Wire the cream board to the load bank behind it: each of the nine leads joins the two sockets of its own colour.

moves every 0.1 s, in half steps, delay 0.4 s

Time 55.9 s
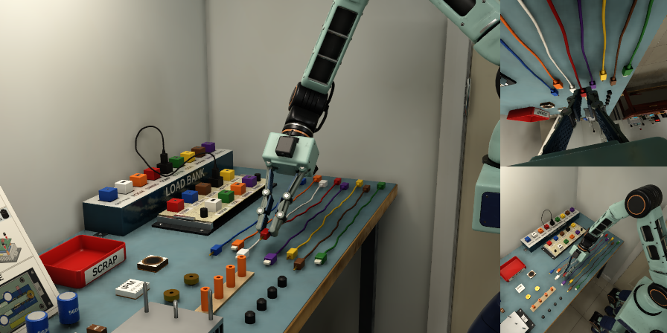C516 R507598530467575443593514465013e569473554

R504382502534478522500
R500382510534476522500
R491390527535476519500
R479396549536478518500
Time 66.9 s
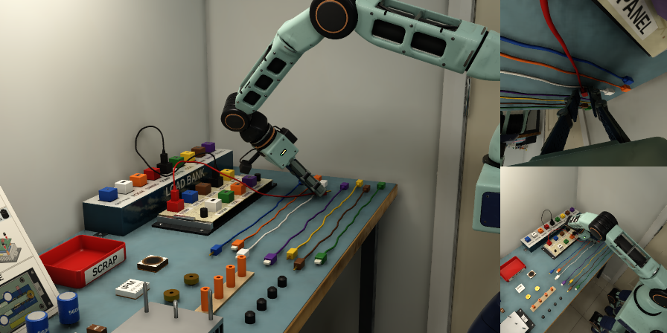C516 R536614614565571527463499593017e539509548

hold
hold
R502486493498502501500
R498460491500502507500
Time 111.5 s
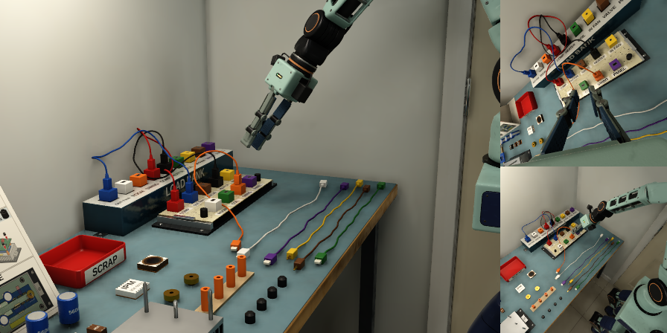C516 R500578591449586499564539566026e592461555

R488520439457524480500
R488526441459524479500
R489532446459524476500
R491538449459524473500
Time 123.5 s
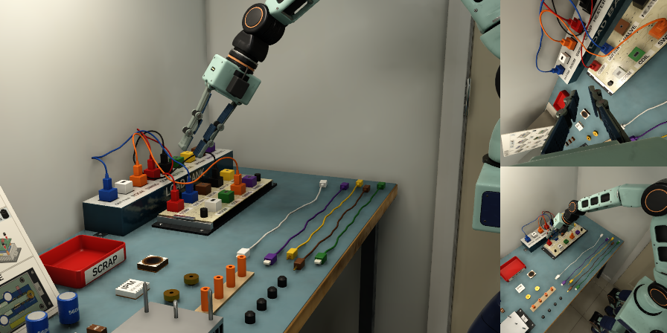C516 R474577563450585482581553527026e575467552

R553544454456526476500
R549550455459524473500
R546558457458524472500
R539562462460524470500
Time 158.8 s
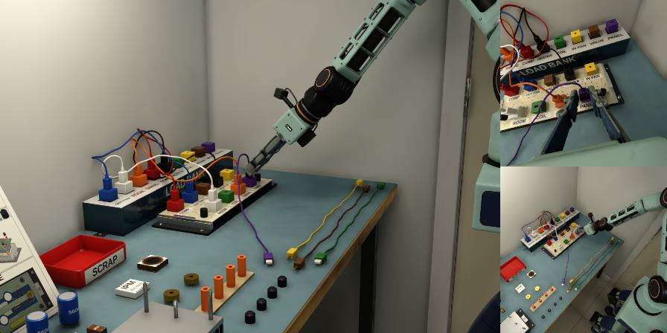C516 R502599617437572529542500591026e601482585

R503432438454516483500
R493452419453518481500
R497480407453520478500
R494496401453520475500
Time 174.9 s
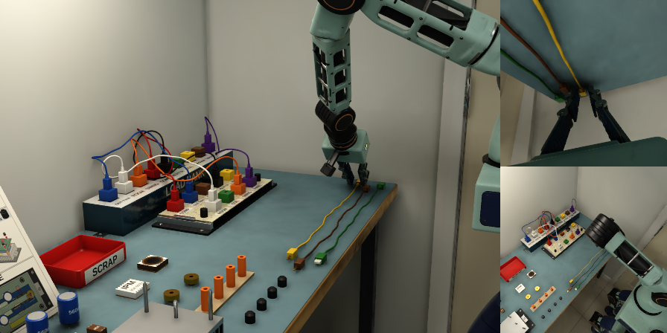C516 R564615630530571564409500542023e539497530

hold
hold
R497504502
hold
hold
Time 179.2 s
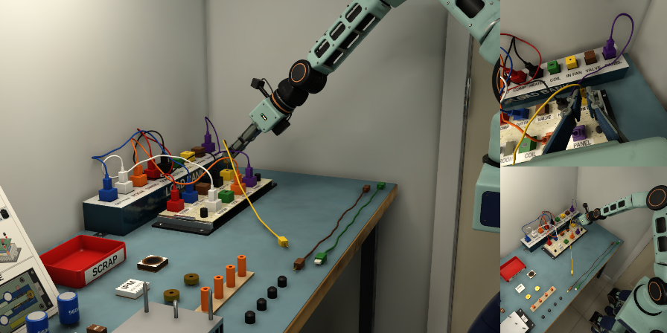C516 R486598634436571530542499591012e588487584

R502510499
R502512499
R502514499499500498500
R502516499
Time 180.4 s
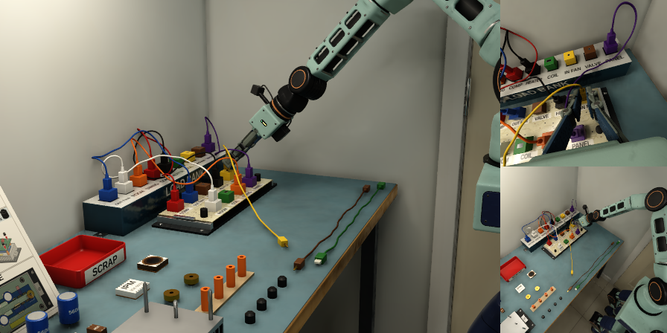C516 R486602634436571529542500591012e587491586

R508538497
R509544495495500491500
R497504502499500498500
hold
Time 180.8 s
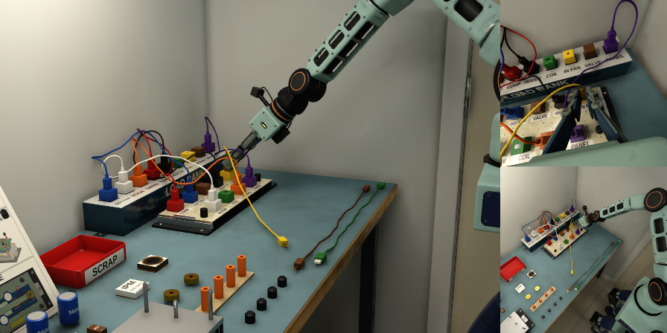C516 R486603634436571530542499591012e587491586

hold
hold
hold
hold
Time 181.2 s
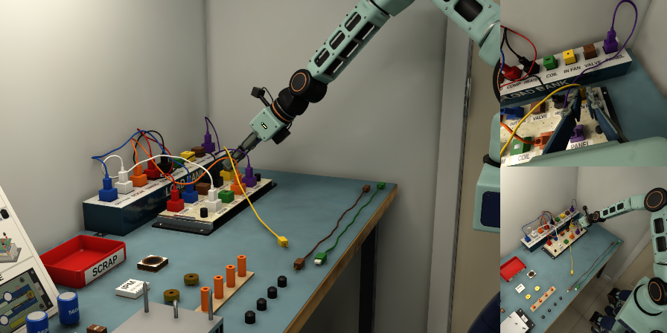C516 R486603634436571529541500591012e587491586

R495500504501500502500
R495496504501500504500
R495494504
R494494505502500503500
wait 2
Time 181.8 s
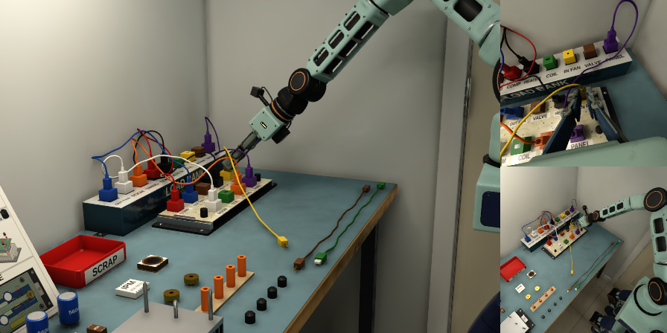C516 R486603634436571529541500591012e588491587

R500500500500500500500
hold
hold
hold
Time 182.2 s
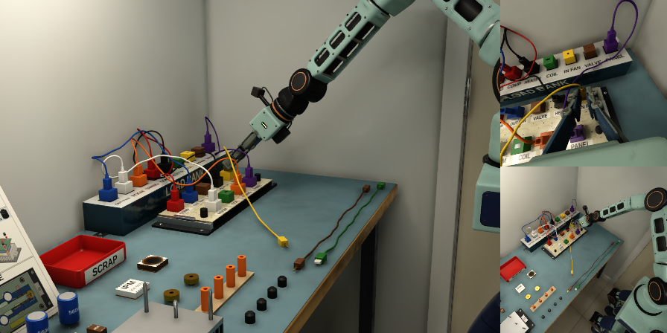C516 R486603634436571529541500591012e588491587

R500500500500500500510
hold
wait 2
R502494499501500502500
R509476495502500503500
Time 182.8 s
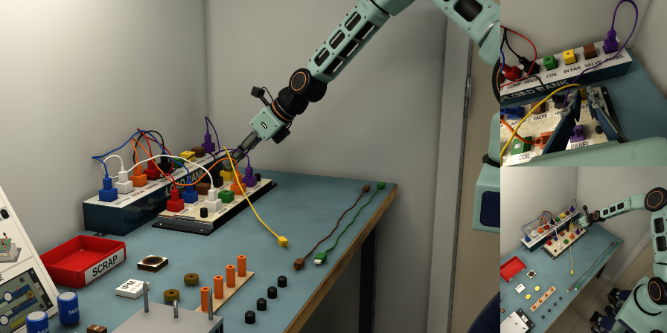C516 R486603634436571529541500591023e588491587

R520452490497502500500
R529430482485504494500
R529420472472508486500
R524418459463512481500
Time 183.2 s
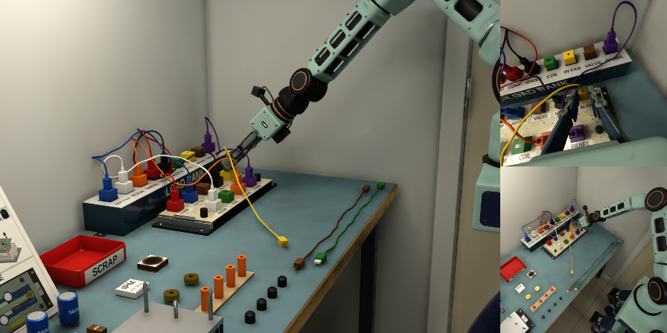C516 R487601633435570530541500591023e589490586

R518430441457514477500
R516454422453514475500
R516482409455516474500
R517498404457516470500
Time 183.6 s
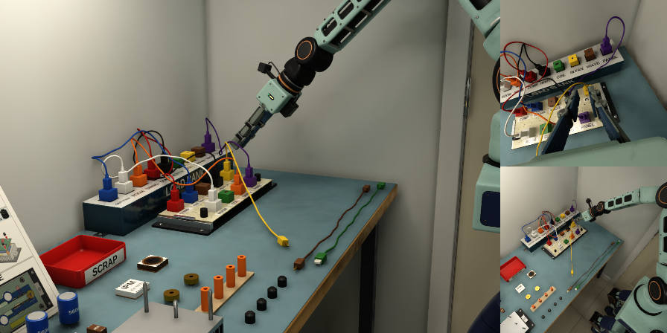C516 R493584627443580520547512587023e592476576

R516504402458516469500
R516510402458518469500
R517516404460518468500
R515520405462518466500
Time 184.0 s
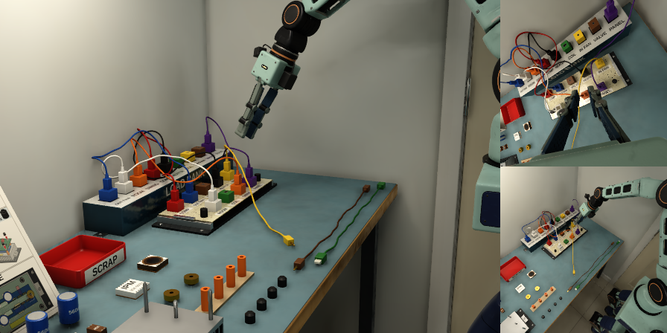C516 R497578609460592497561528574023e586470566

R515526405463518465500
R516536409465516464500
R516544412464516462500
R513554419465516461500
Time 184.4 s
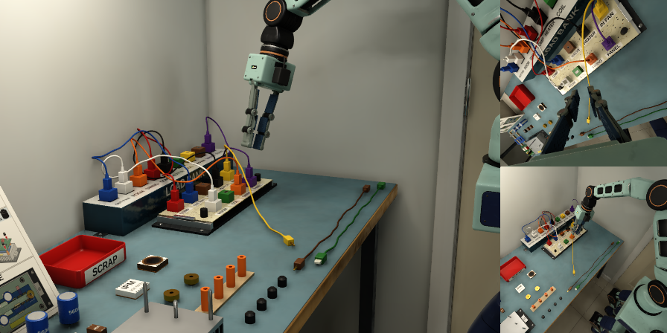C516 R501581588481594473577531555023e578473564

R514562426468514462500
R511568436472512464500
R511568449477512467500
R509560463485508477500
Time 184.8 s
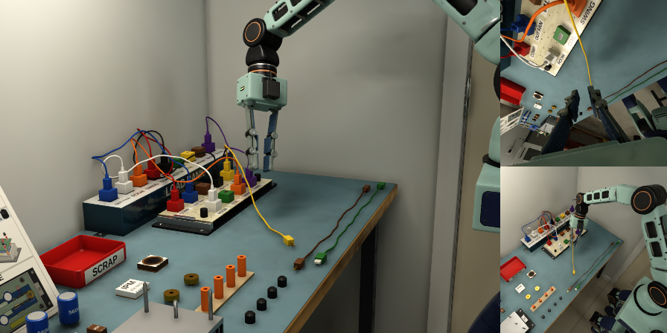C516 R504590568502587450591519537023e567483567

R506546475489504486500
R503528488495502494500
R501514494
R502504499500500500500
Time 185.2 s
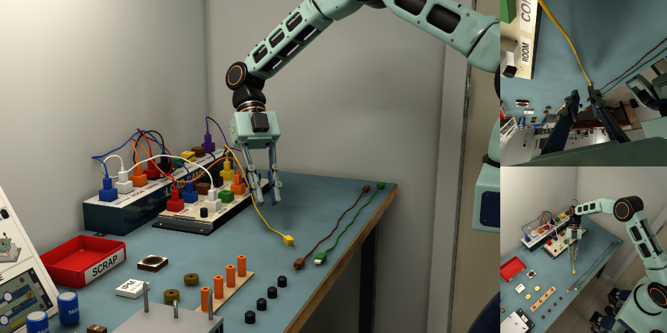C516 R506604557517574435596502528023e557500570

hold
R500500500
hold
hold
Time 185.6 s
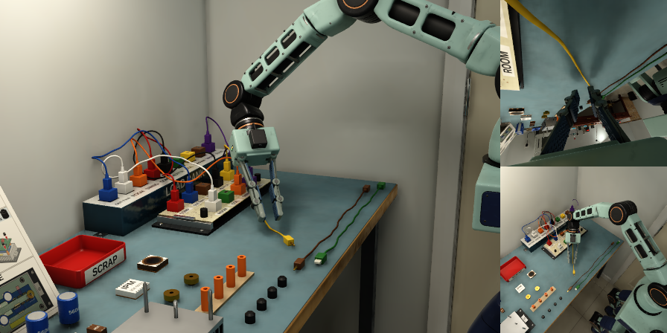C516 R507608555519572433596500527023e555504571

hold
R505502494500498500500
R512502483500496500500
R520506470500494500500e506486498
R525510463499492498500
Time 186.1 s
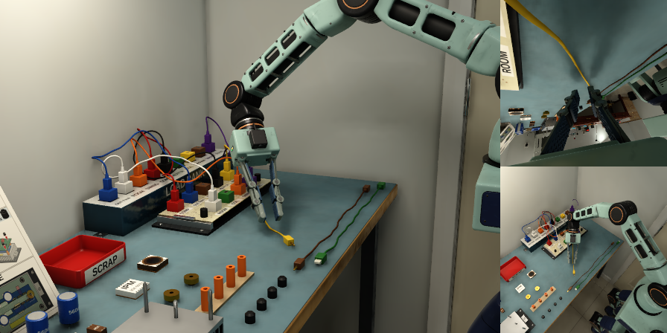C516 R507608555519572433596500527023e555504570

R525518463499490498500
R522524463499492498500
R518526474499496498500
R511522484
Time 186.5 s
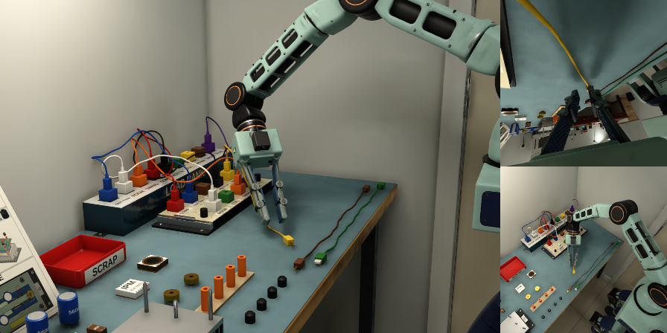C516 R511610549522571434595499531023e556502570

R504514495
hold
hold
R502504499500500500477
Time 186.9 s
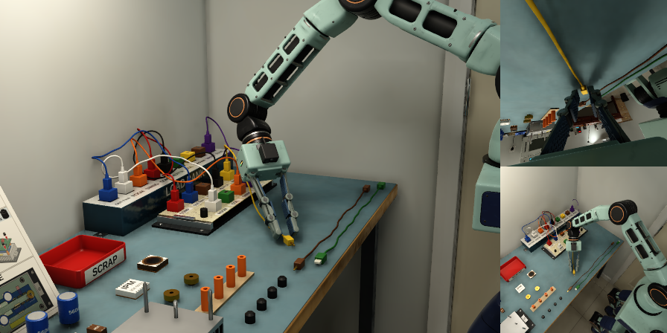C516 R514615543525571434594499535023e554502569

hold
R502504499
hold
hold
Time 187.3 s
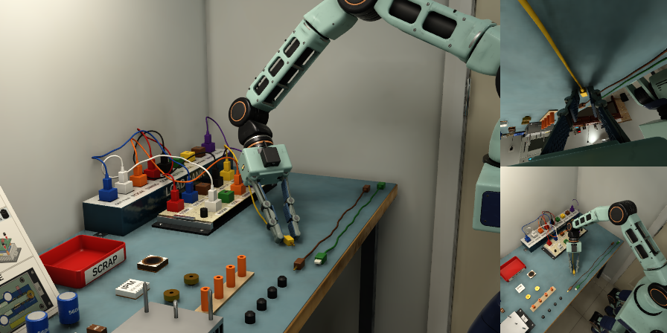C516 R514615543525571434594500535021e555502569

hold
hold
hold
R498482504502498503500
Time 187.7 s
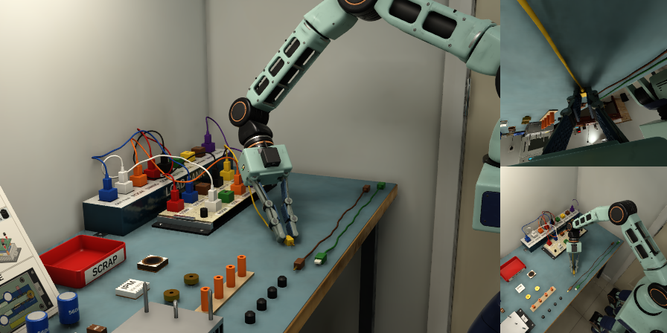C516 R514615543525571434594500535013e555502569

R496456511505498506500
R490424520511496514500
R486404531515494523500
R478392544519490531500
R471392555523488533500
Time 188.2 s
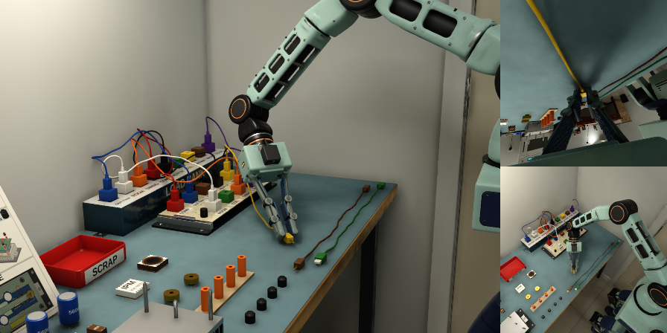C516 R514611544524573435593501535013e556498568

R464400568526488533500
R458410577524488532500
R451420588526488533500
R446432594528486534500
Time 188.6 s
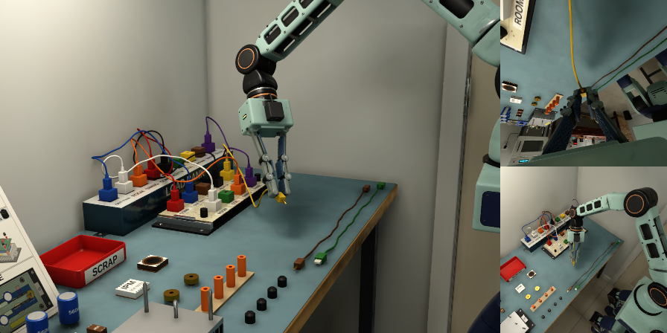C516 R509588553510585448589516543013e568478561

R444444598530486532500
R440454606530486532500
R442466608532486531500
R439474607533488530500
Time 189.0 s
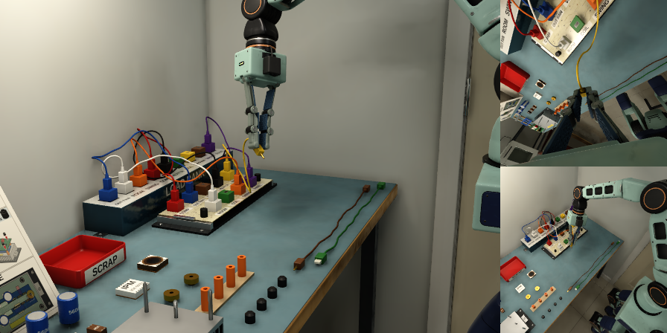C516 R499571572492594466579527555013e576470557

R436480610535488529500
R437490612535486529500
R437500612536488528500
R437510612536488528500
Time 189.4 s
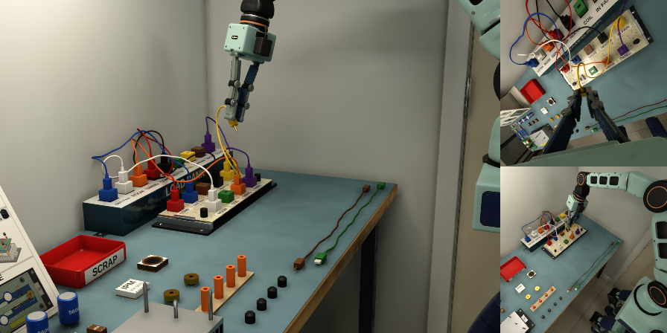C516 R486562596472595487565529570013e577471560

R439530607538488526500
R442550602538490526500
R451572581537490525500
R465590560534492522500
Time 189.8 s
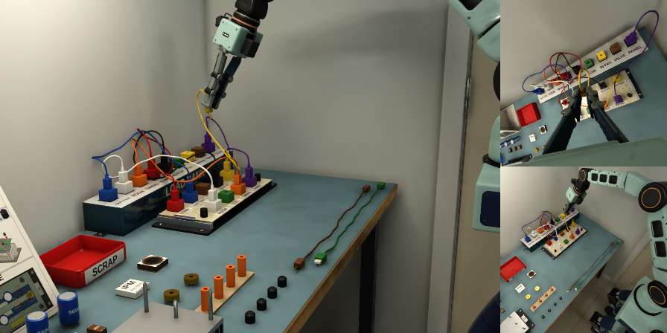C516 R471562623452587510551518584013e574477566

R481588535524496515500
R493572513513498507500
R498548504507498502500
R500528500
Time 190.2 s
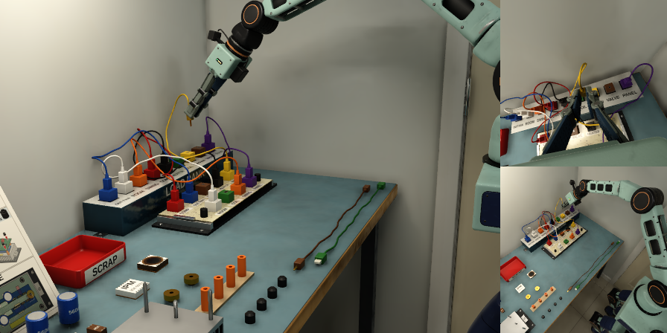C516 R462575639439575525543505590013e572489575

R500512497500500500500
hold
hold
hold
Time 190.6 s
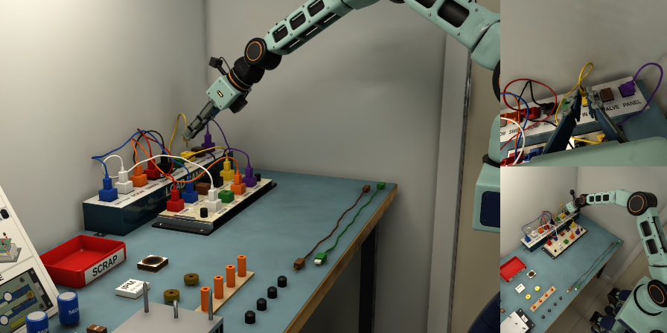C516 R461586641436571529542500591013e571494579

R500500500
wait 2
R500504500
R500508500
R500510500
R500510500
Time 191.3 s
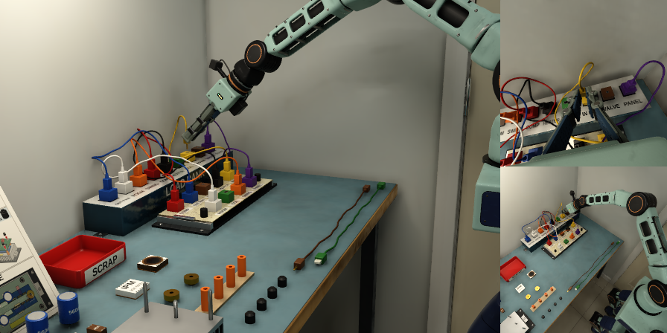C516 R461587640436571529542500591013e570494579

R500510500
R501508502
R500510500
R502512499499500498500
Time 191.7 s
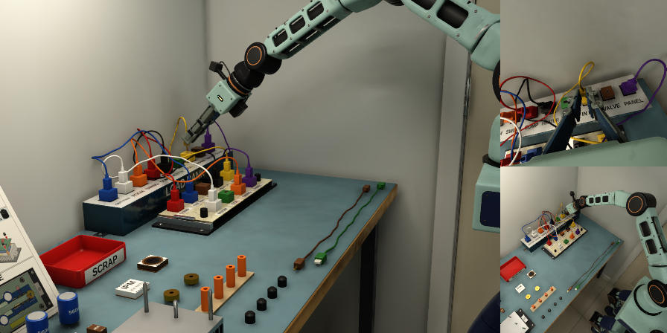C516 R461589640436571529542500591013e570495579

R502514499
R502518499499500496500
R503522498
R503518498
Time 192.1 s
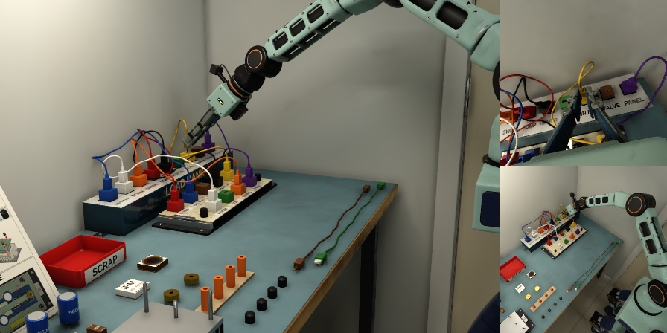C516 R461590641436571529542500591013e570496580

R503522498498500497500
R503528498496500495500
R505530496
R505534496497500492500
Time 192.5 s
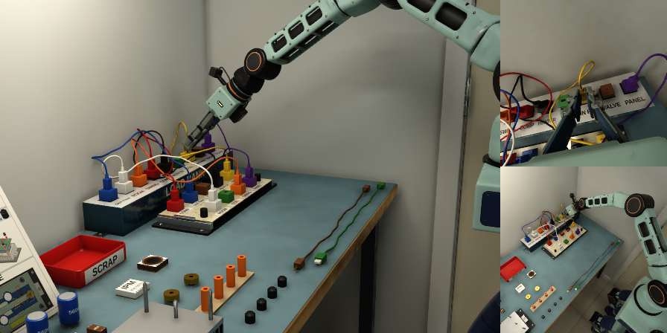C516 R461591641436571530542500591013e569497579

R505534496
R508536497
R508540497495498491500
R508546497
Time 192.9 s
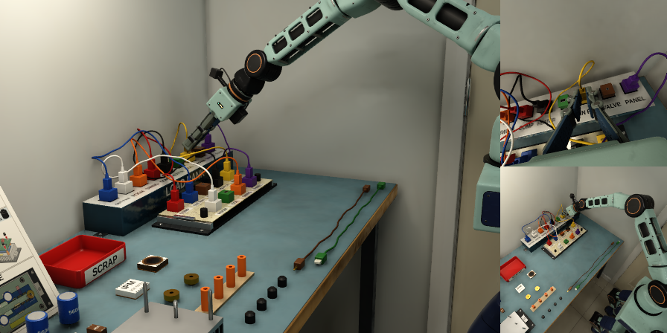C516 R461593641436571530542500591013e569498580

R508550497494500489500
R497506502499500498500
hold
hold
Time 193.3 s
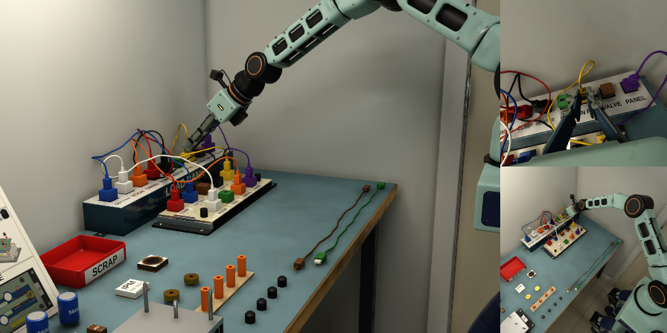C516 R461593641436571530542500591013e569498580

hold
hold
hold
R495500504501500502500
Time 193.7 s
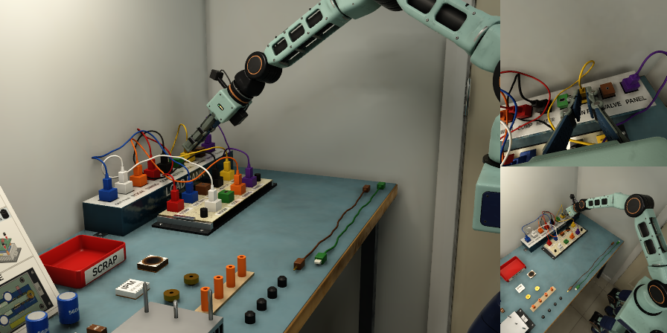C516 R461593641436571530542500591013e569498580

R494496505502500503500
R494494505
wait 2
R500500500500500500500
hold
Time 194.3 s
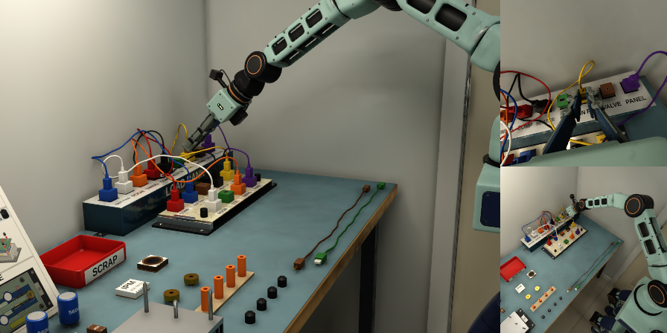C516 R461593641436571530542500591013e569498580

hold
hold
R500500500500500500510
hold
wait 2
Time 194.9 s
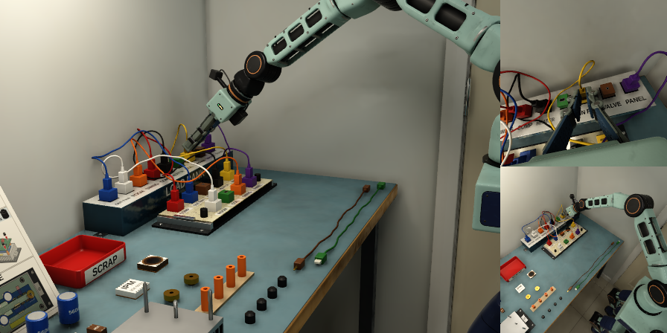C516 R461593641436571530542500591013e569497580

R503494500501500502500
R512474496501500504500
R523448487495504504500
R536420478481508502500
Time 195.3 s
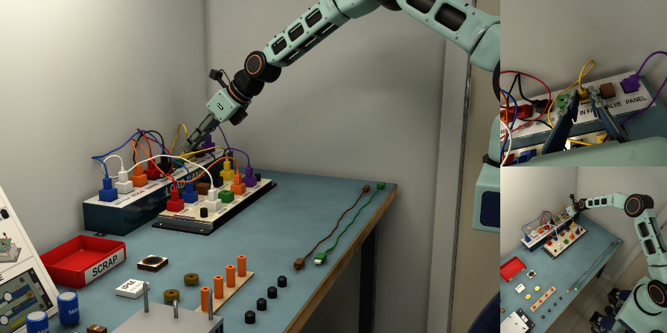C516 R461593641436571530542500591023e569497580

R544418459469512499500
R553436431458518497500
R555464405449522496500
R557486391448526495500
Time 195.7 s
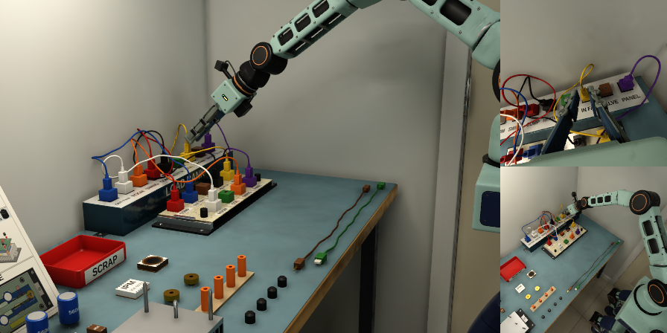C516 R466582638435571528545505589023e575489578

R558502388448526492500
R559512387447526490500
R562516387449526489500
R562516387449526486500
